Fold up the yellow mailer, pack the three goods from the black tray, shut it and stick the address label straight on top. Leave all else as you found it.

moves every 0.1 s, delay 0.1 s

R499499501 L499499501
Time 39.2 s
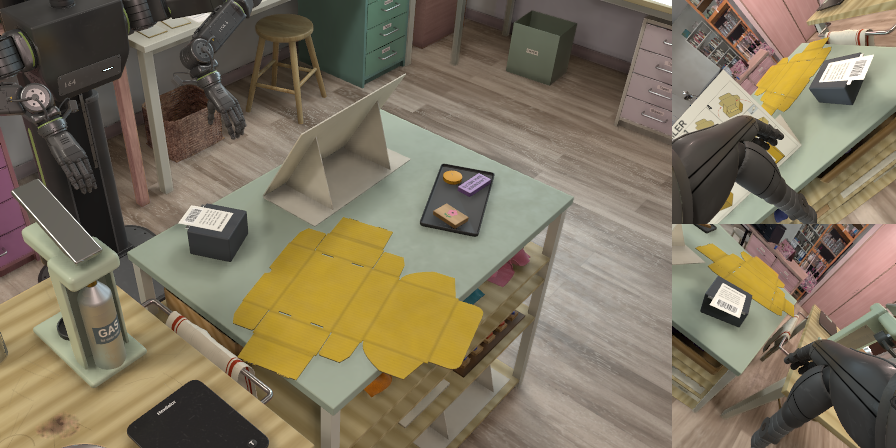C539 R354754616500600500572500431081t513490603i518589604m503590605r489590602l476588586e263705617 L429760683500600500427500569081t513510603i518411604m503410605r489410602l476412586e438698769

B500502500
B500506500
B500512500
B500519500
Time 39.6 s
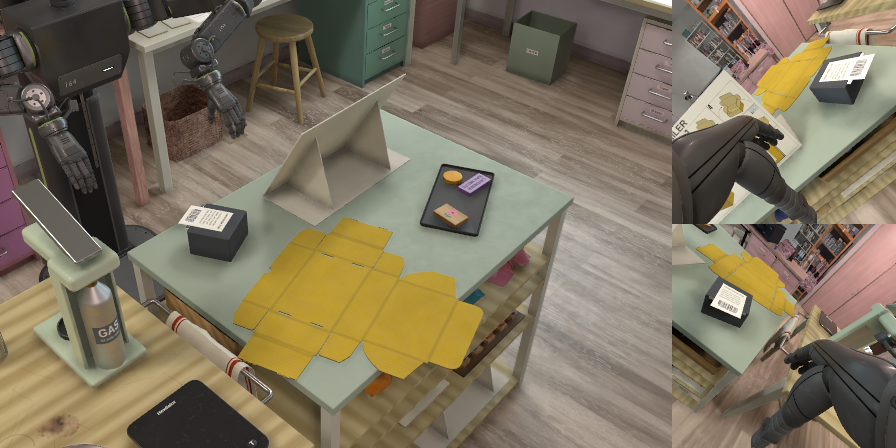C539 R355754616500600500572500431081t513490603i518589604m503590605r489590602l476588586e263705618 L430760684500600500427500569081t513510603i518411604m503410605r489410602l476412586e439698770

R502499503 B500526501
B500532501
B499538501
B499543501
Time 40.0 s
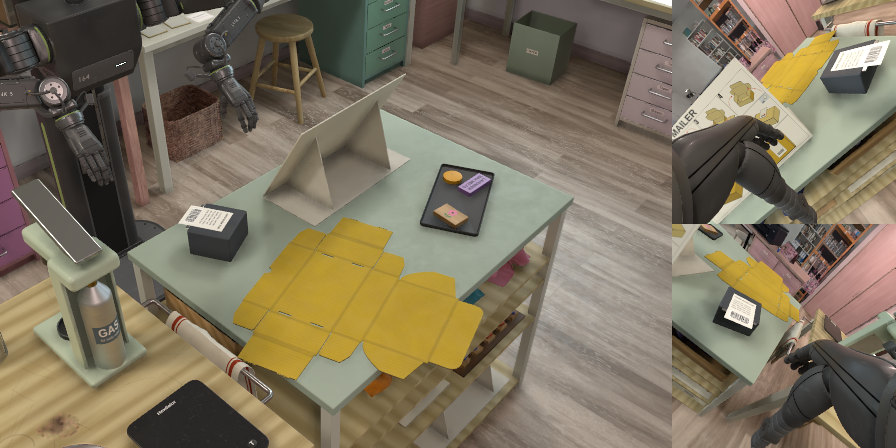C539 R364754625500600500573500431081t513490603i518589604m503590605r489590602l476588586e271704625 L438760693500600500427500569081t513510603i518411604m503410605r489410602l476412586e446698778

B499548501
L500500502 B500553501
B500558501
B500562501
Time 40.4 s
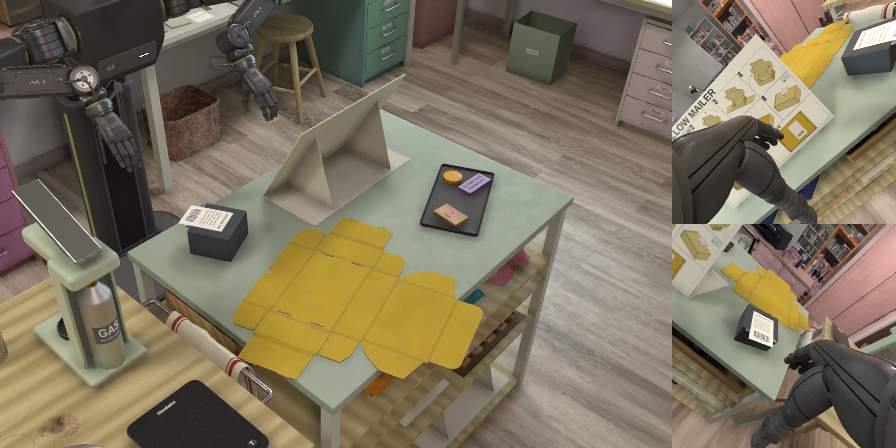C539 R378754641500600500573500431081t513490603i518589604m503590605r489590602l476588586e284705639 L452760709500600500427500568081t513510603i518411604m503410605r489410602l476412586e459698792

B499565501
B499568501
B499571502
B499573502
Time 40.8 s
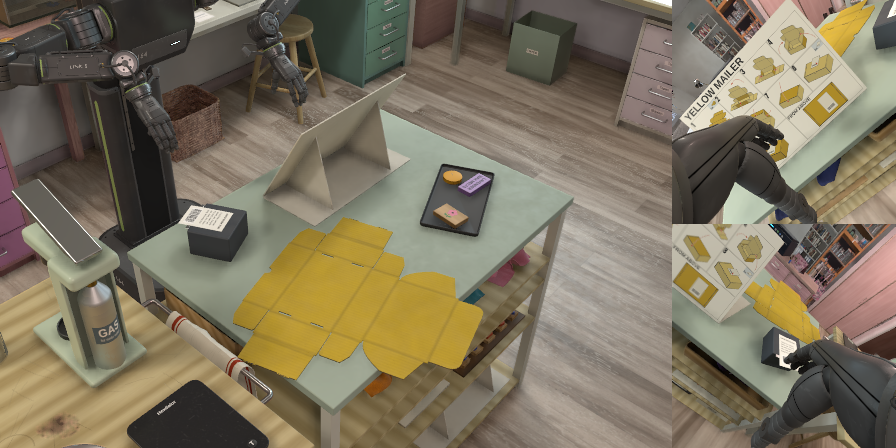C539 R397754661500600500573500432081t513490603i518589604m503590605r489590602l476588586e303705659 L471760730500600500427500568081t513510603i518411604m503410605r489410602l476412586e478698813

B499574502
B500575501
B500576501
B499576501
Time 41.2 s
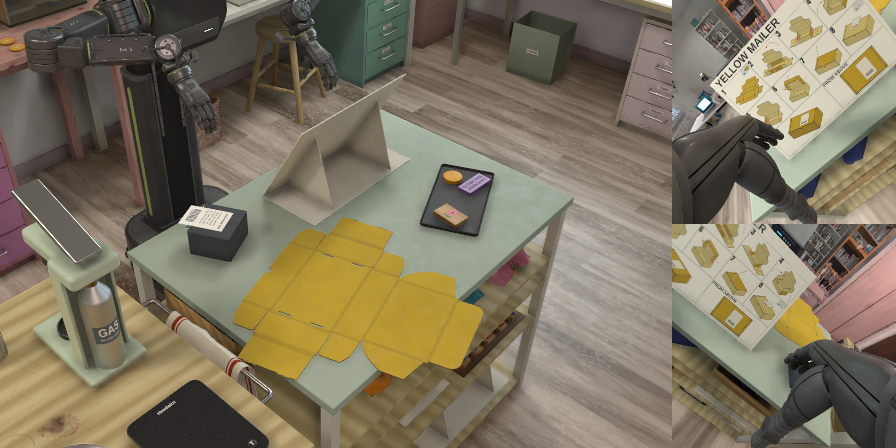C539 R419754685500600500573500432081t513490603i518589604m503590605r489590602l476588586e325705682 L493760754500600500427500568081t513510603i518411604m503410605r489410602l476412586e499698836

B499575502
B499574502
B499572502
B499570501
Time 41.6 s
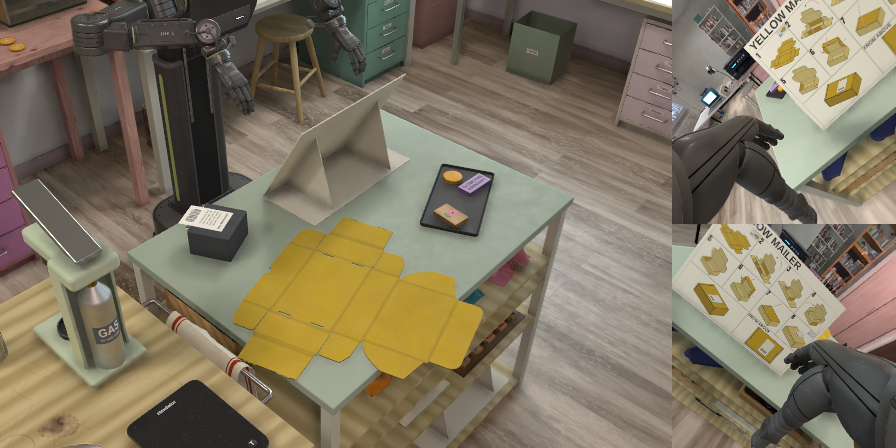C539 R441754709500600500574500432081t513490603i518589604m503590605r489590602l476588586e347705705 L515760778500600500426500568081t513510603i518411604m503410605r489410602l476412586e520698860

B500567501
L499499500 B500563501
B500559501
B499555501
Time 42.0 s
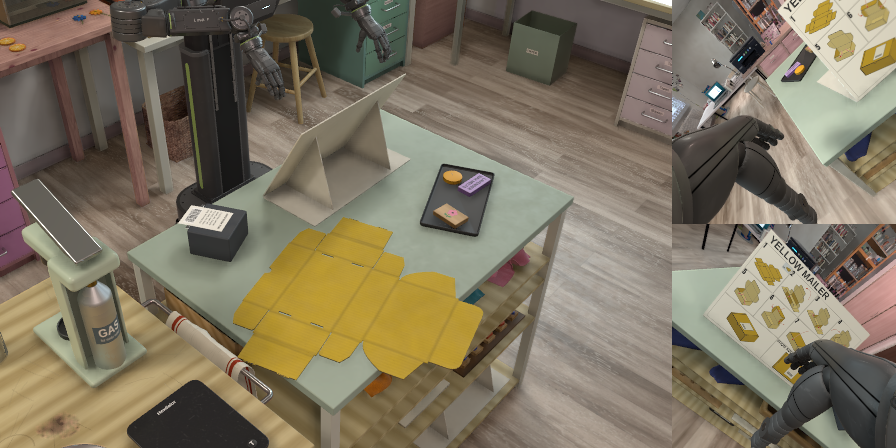C539 R460754729500600500574500433081t513490603i518589604m503590605r489590602l476588586e366705726 L534760799500600500426500567081t513510603i518411604m503410605r489410602l476412586e539698882

B499551501
B499546501
B500540501
B500534501
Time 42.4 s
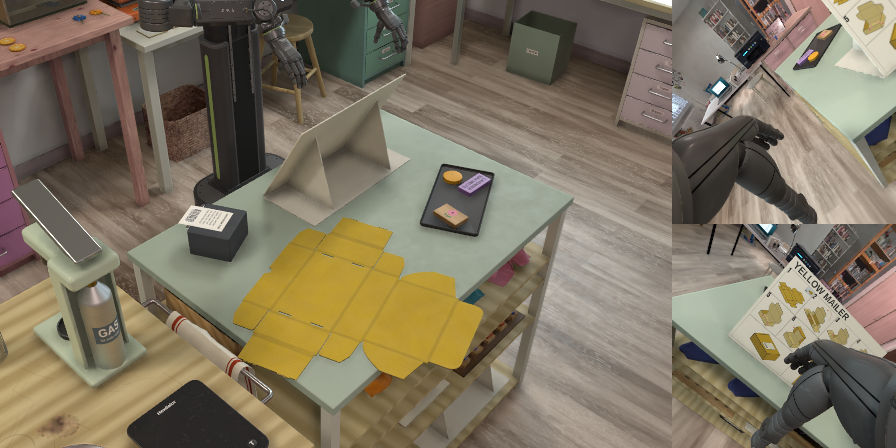C539 R474754745500600500574500433081t513490603i518589604m503590605r489590602l476588586e381705743 L547760815500600500426500567081t513510603i518411604m503410605r489410602l476412586e553698899

B500528501
B500522500
B500516500
B500510500
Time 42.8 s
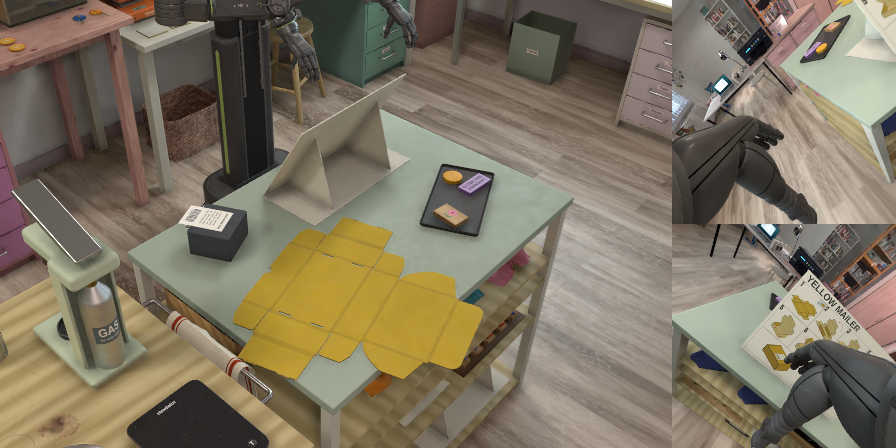C539 R482754754500600500574500433081t513490603i518589604m503590605r489590602l476588586e389705752 L555760823500600500426500567081t513510603i518411604m503410605r489410602l476412586e561698908

hold
B501502499
B502504497
B503508494
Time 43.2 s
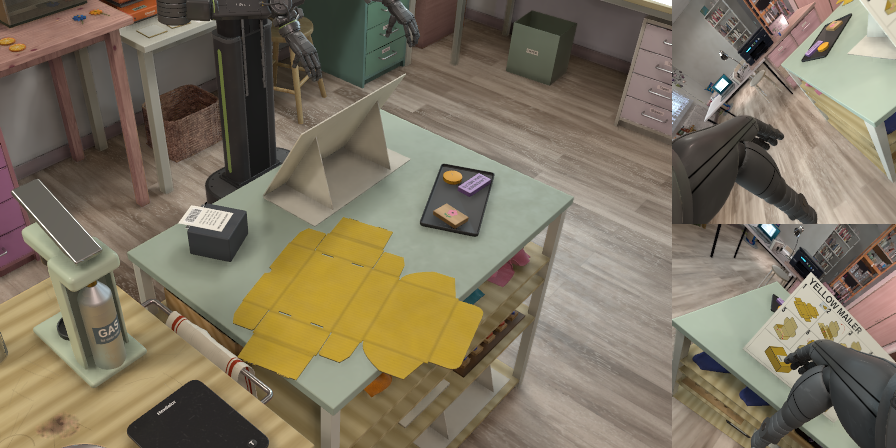C539 R483754754500600500574500433081t513490603i518589604m503590605r489590602l476588586e391705754 L556760824500600500426500567081t513510603i518411604m503410605r489410602l476412586e563698910

B505512492
B506516490
B507519488
B509521486
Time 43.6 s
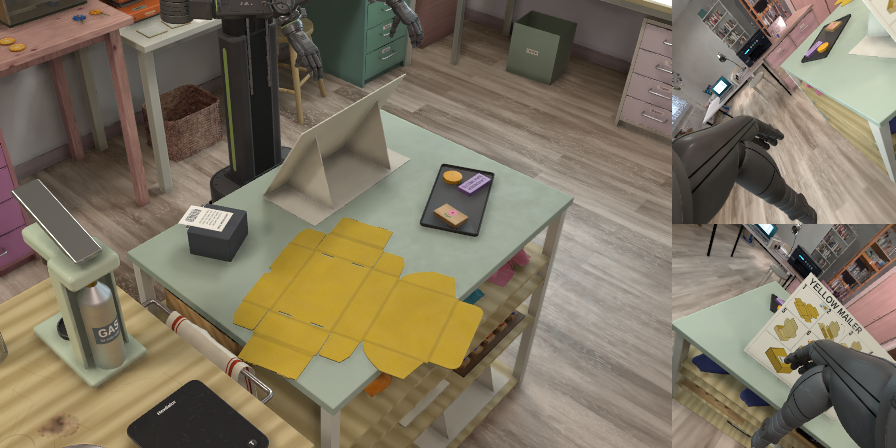C539 R485754756500600500572500431081t513490603i518589604m503590605r489590602l476588586e393705757 L560760824500600500428500569081t513510603i518411604m503410605r489410602l476412586e568698910

B510524484
B511528482
B513531480
B515533478
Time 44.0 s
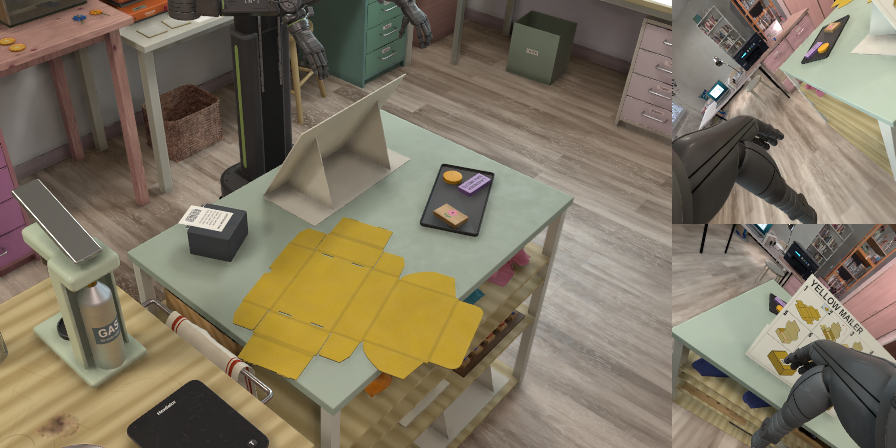C539 R489754759500600500569500427081t513490603i518589604m503590605r489590602l476588586e397705764 L568760823500600500431500572081t513510603i518411604m503410605r489410602l476412586e579698908

B515536476
B516539474
B518542472
B519545471
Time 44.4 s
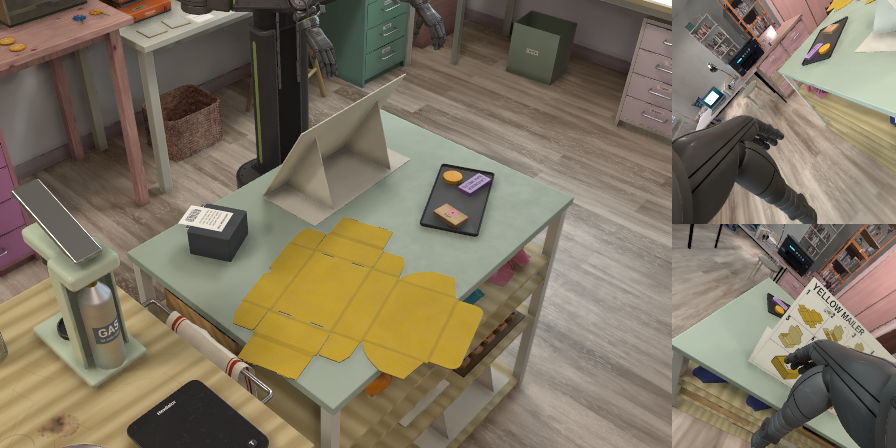C539 R496754762500600500563500423081t513490603i518589604m503590605r489590602l476588586e405705774 L579760821500600500436500577081t513510603i518411604m503410605r489410602l476412586e596698905

B520547469
B521549467
B522551465
B523554464
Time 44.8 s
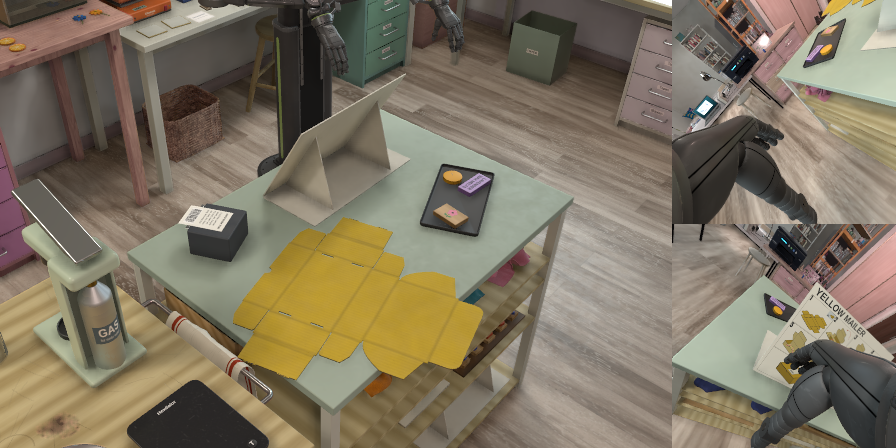C539 R506754767500600500556500417081t513490603i518589604m503590605r489590602l476588586e415705786 L593760817500600500444500583081t513510603i518411604m503410605r489410602l476412586e618698899

B525556463
B526558462
B526560460
B527562459
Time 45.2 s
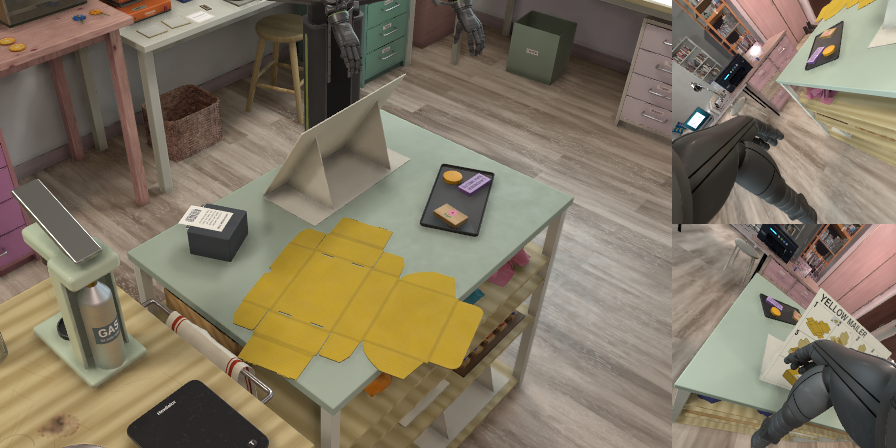C539 R517754770500600500547500411081t513490603i518589604m503590605r489590602l476588586e429705799 L610760810500600500453500588081t513510603i518411604m503410605r489410602l476412586e643698890

B528564458
B529565457
B529566456
B530567455
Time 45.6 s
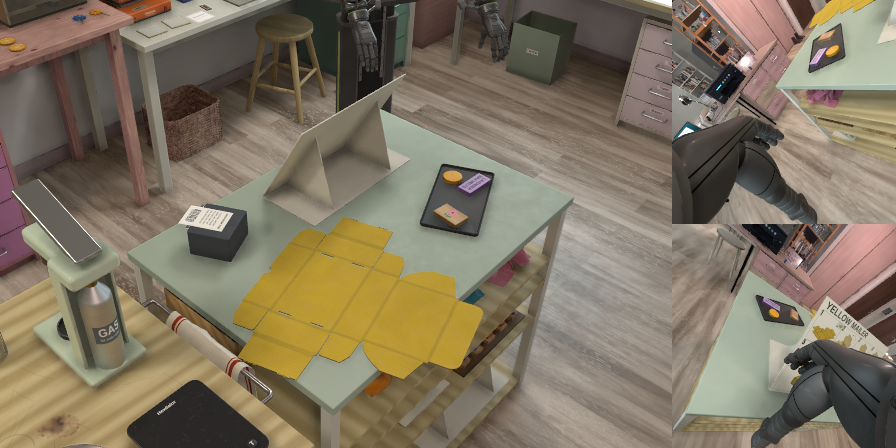C539 R531754773500600500535500406081t513490603i518589604m503590605r489590602l476588586e446705812 L627760801500600500465500594081t513510603i518411604m503410605r489410602l476412586e670698876

B530568454
B531569454
B531571453
B532571453
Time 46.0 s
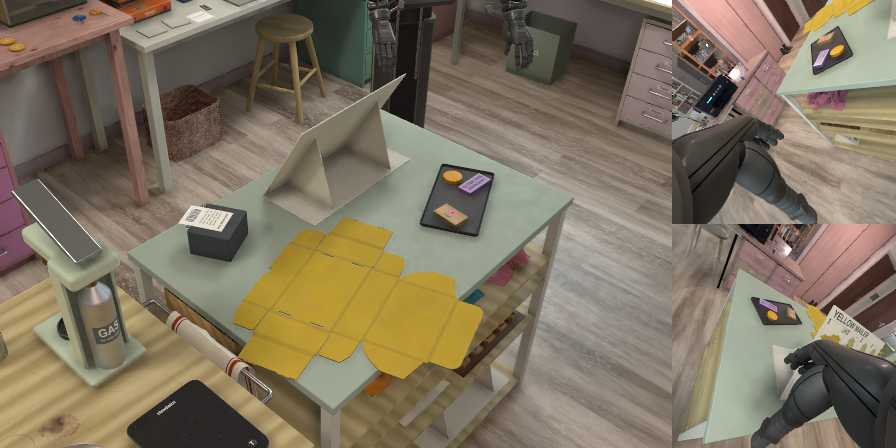C539 R545754774500600500522500402081t513490603i518589604m503590605r489590602l476588586e467705824 L645760789500600500478500597081t513510603i518411604m503410605r489410602l476412586e697698857

B532572452
B532572452
B532572452
B532572452
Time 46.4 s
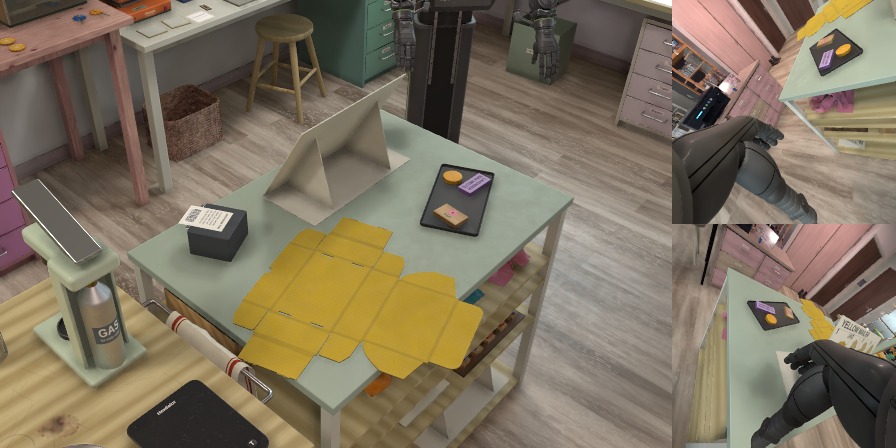C539 R560754772500600500508500400081t513490603i518589604m503590605r489590602l476588586e490705833 L661760773500600500492500600081t513510603i518411604m503410605r489410602l476412586e722698834

B533572452
B533572452
B532572452
B531572452
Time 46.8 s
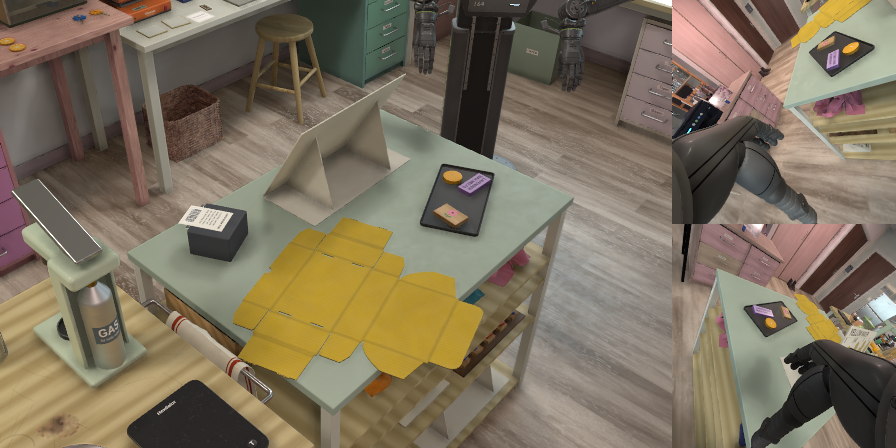C539 R575754769500600500494500400081t513490603i518589604m503590605r489590602l476588586e514705839 L675760755500600500506500600081t513510603i518411604m503410605r489410602l476412586e744698807

B531571452
B531570453
B531569454
B531568455
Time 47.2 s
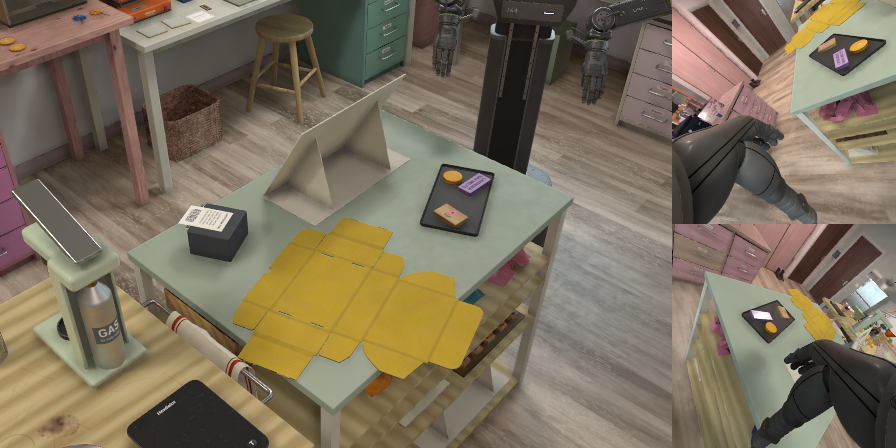C539 R589754764500600500480500402081t513490603i518589604m503590605r489590602l476588586e539705842 L687760737500600500520500598081t513510603i518411604m503410605r489410602l476412586e762698778

B530567456
B529566456
B528564457
B528563458
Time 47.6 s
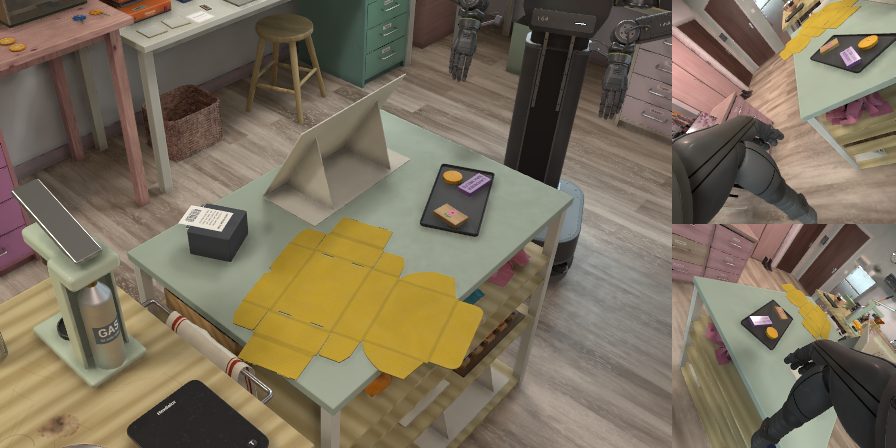C539 R602754757500600500468500405081t513490603i518589604m503590605r489590602l476588586e562705841 L695760717500600500532500595081t513510603i518411604m503410605r489410602l476412586e775698748

B527561460
B526559461
B525557462
B524556463
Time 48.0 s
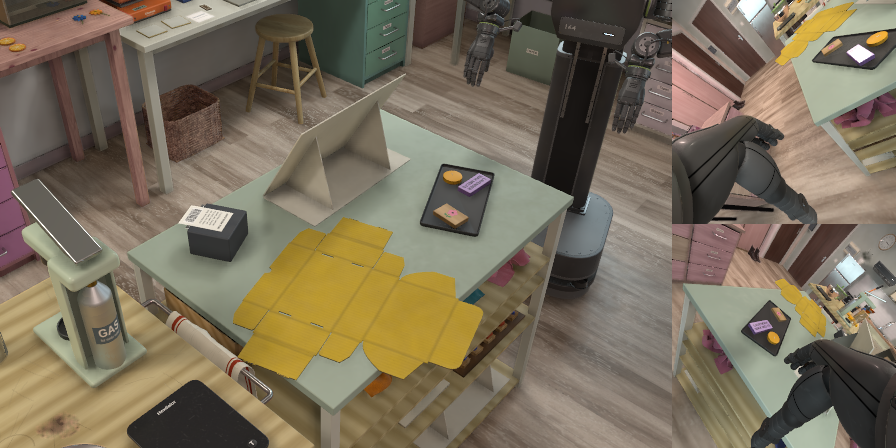C539 R612754749500600500457500410081t513490603i518589604m503590605r489590602l476588586e583705838 L700760699500600500543500590081t513510603i518411604m503410605r489410602l476412586e783698720

B523553464
B522551466
B521549468
B520546470
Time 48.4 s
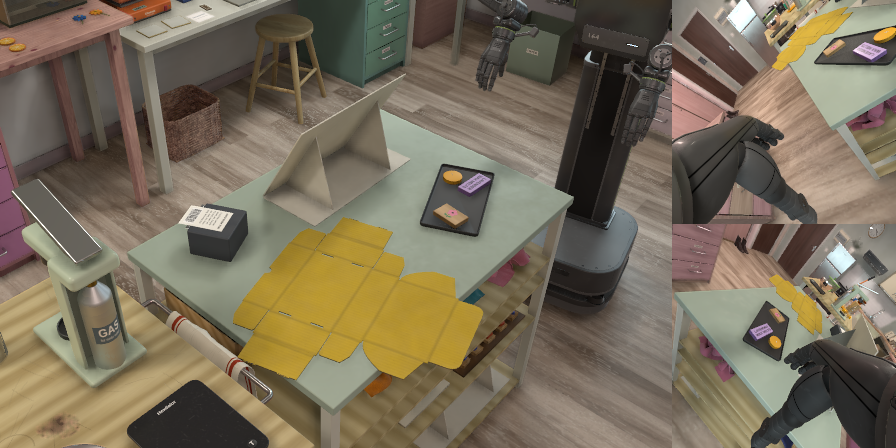C539 R621754742500600500448500415081t513490603i518589604m503590605r489590602l476588586e601705833 L702760683500600500552500585081t513510603i518411604m503410605r489410602l476412586e788698695

B518543471
B517541473
B516539474
B515535476
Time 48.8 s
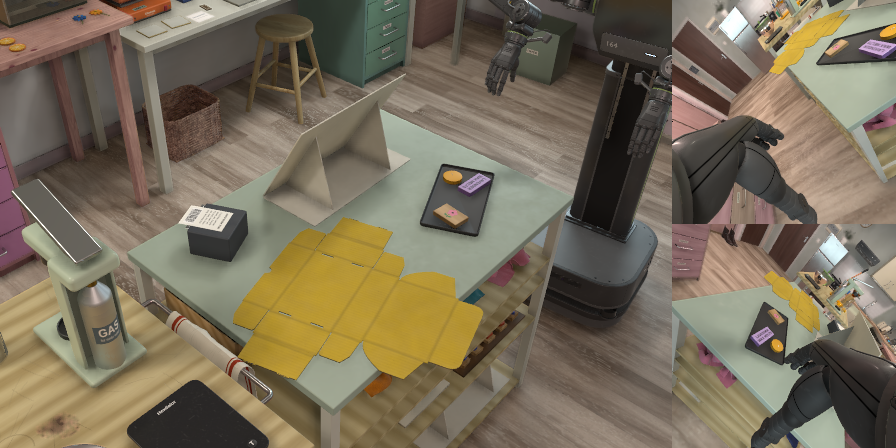C539 R627754735500600500441500419081t513490603i518589604m503590605r489590602l476588586e615705827 L703760670500600500559500581081t513510603i518411604m503410605r489410602l476412586e789698674

B514532479
B513530481
B511527483
B509523484
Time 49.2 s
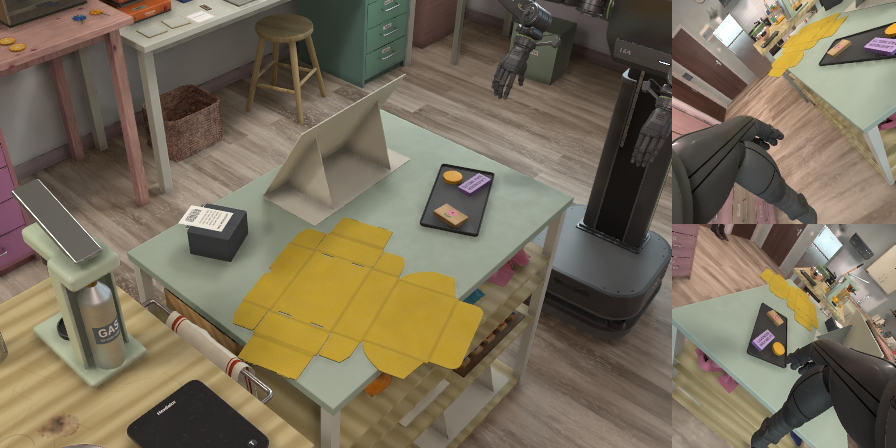C539 R631754730500600500436500423081t513490603i518589604m503590605r489590602l476588586e625705822 L703760659500600500564500577081t513510603i518411604m503410605r489410602l476412586e789698658

B508520487
B507517489
B506514491
B504511492
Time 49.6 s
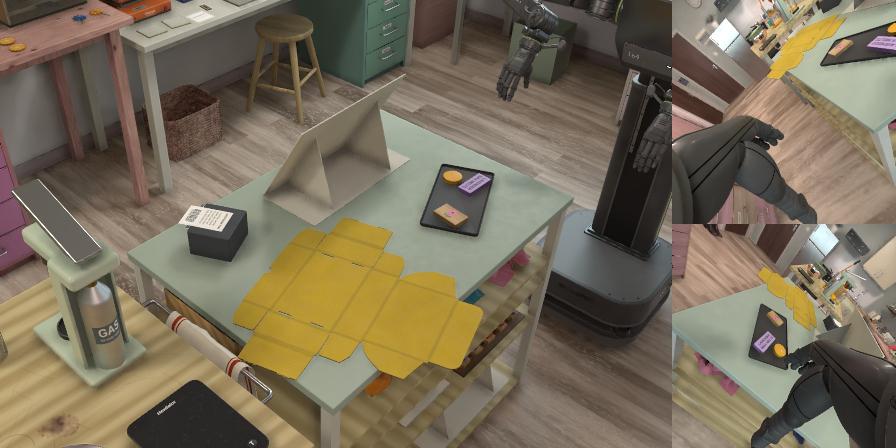C539 R633754727500600500433500426081t513490603i518589604m503590605r489590602l476588586e631705819 L703760654500600500567500574081t513510603i518411604m503410605r489410602l476412586e789698648

B503508495
B502504497
hold
hold
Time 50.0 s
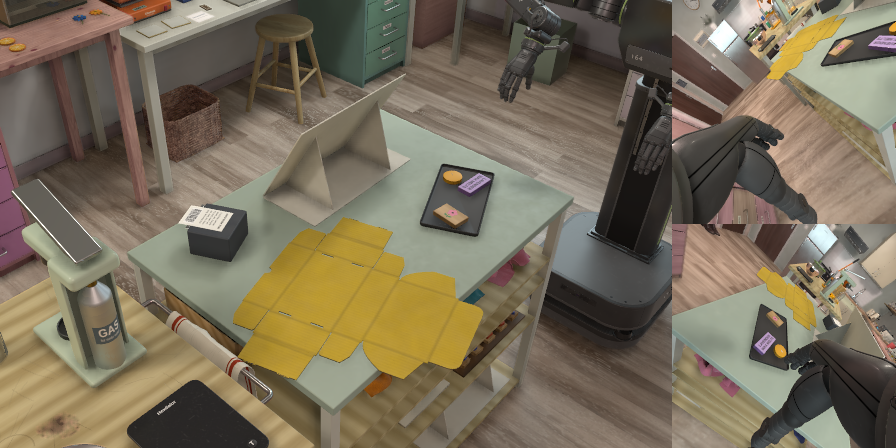C539 R634754725500600500432500427081t513490603i518589604m503590605r489590602l476588586e634705817 L703760652500600500568500573081t513510603i518411604m503410605r489410602l476412586e788698644

hold
hold
hold
hold
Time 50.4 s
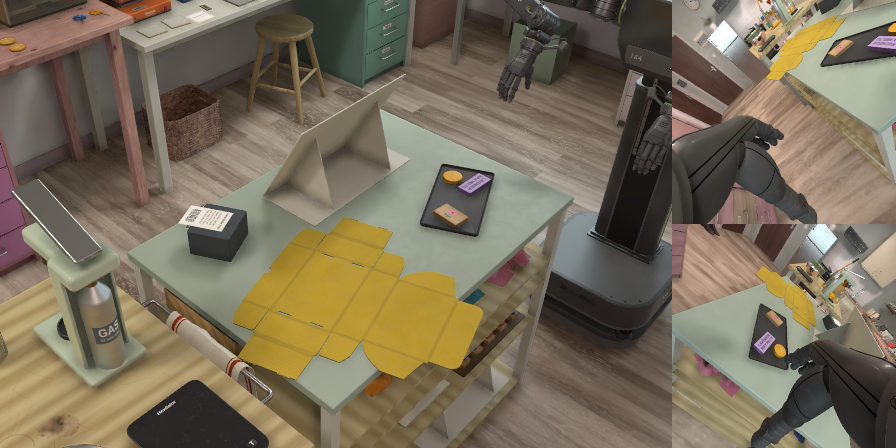C539 R634754726500600500432500427081t513490603i518589604m503590605r489590602l476588586e634705818 L702760652500600500568500573081t513510603i518411604m503410605r489410602l476412586e788698644

B501504497
B503510492
B506519485
B508527479
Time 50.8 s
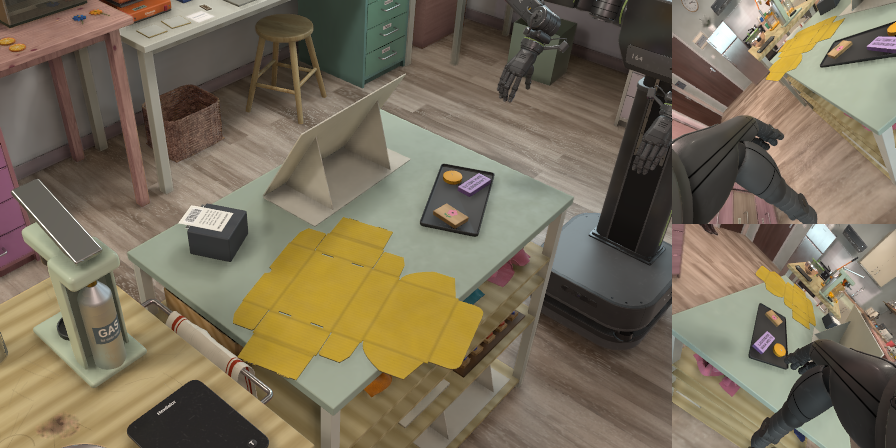C539 R634754726500600500431500428081t513490603i518589604m503590605r489590602l476588586e635705817 L702760651500600500569500572081t513510603i518411604m503410605r489410602l476412586e788698642

B511535473
B513541467
B516547461
B517553457
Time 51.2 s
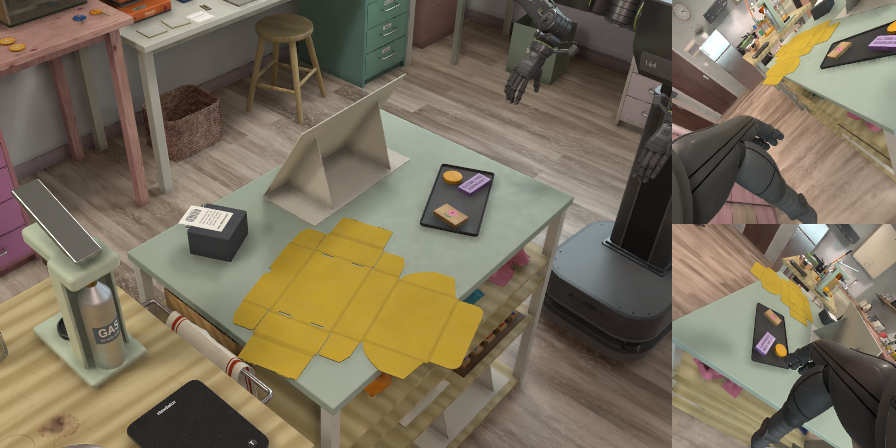C539 R639754722500600500425500434081t513490603i518589604m503590605r489590602l476588586e646704813 L700760641500600500575500566081t513510603i518411604m503410605r489410602l476412586e786698627

B519558453
B521562450
B523565447
B523568445
